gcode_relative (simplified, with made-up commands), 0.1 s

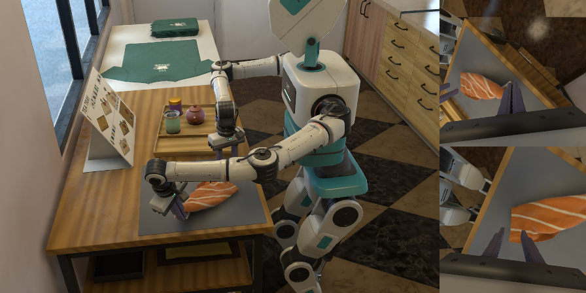R 376 47 880, 0 0 -100, 94 35 0, 46. L 556 303 893, -21 -31 -93, 58 72 -37, 2. Base. Camera 504 1440 1872, -6 -84 -53, -100 9 -3

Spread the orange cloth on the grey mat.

T1 G91 G1 X0.5 Y0.8 Z0.4
T2 G91 G1 X0.0 Y0.0 Z0.0 A0.0 B0.0 C0.0 S3.1
